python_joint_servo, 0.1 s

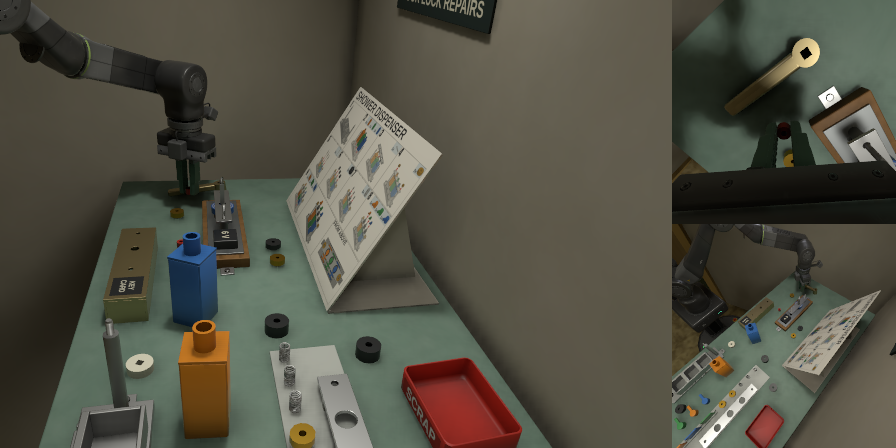R joints -50 55 53 0 72 -8, 531 458 41, 0 -1 -100, 85 -53 1, 15. Torso joints 409. Camera 551 -613 498, 25 86 -45, 97 -24 8
arm.servo_j([-0.873, 0.966, 0.921, -0.006, 1.255, -0.143])
arm.gripper.move(0.015)
torso.move(0.409)

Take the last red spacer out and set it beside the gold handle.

arm.servo_j([-0.879, 0.988, 0.944, 0.002, 1.208, -0.157])
arm.gripper.move(0.000)
